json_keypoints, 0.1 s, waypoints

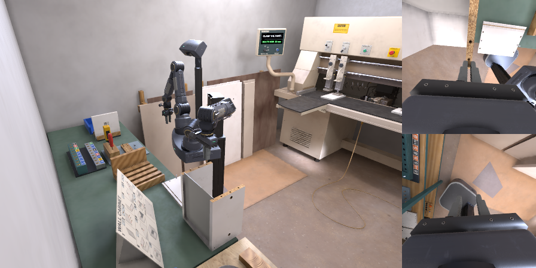R 151 -418 82, 0 0 -100, -71 -71 0, 34. L 103 668 325, 0 0 -100, 34 -94 0, 6. Base. Camera 396 1665 946, -23 -87 -43, -97 26 -1
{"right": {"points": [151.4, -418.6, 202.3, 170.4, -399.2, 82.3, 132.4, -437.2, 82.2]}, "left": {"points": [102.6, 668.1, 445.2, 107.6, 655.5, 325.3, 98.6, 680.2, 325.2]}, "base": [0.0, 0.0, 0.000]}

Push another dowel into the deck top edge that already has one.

{"right": {"points": [151.9, -418.1, 202.6, 170.8, -398.5, 82.6, 132.8, -436.5, 82.5]}, "left": {"points": [102.5, 668.0, 439.0, 106.4, 658.4, 319.0, 99.6, 677.2, 318.9]}, "base": [0.0, 0.1, 0.000]}
